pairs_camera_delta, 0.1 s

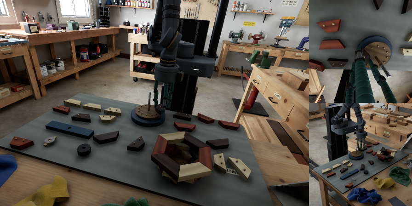R 38 17 760, -7 88 47, -83 21 -52, 52. Base. Camera 459, 8 -88 -47

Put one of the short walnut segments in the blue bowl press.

position x=-2 y=+3 z=-2 rotation rx=-0.5 ry=-1.1 rz=-0.4 grip=-9 | base forward=+0 left=+0 turn_left=+0.0
